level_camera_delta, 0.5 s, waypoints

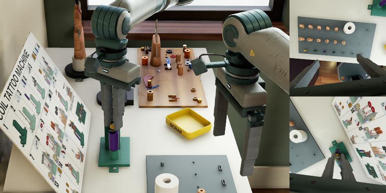R -68 647 985, 0 100 1, -82 0 57, 18. L 188 590 804, 0 100 0, -26 0 97, 128. Base. Camera 767, 1 50 86, 100 -1 0

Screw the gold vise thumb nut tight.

R500500500499440500510 L500500499500500500500 B500500500
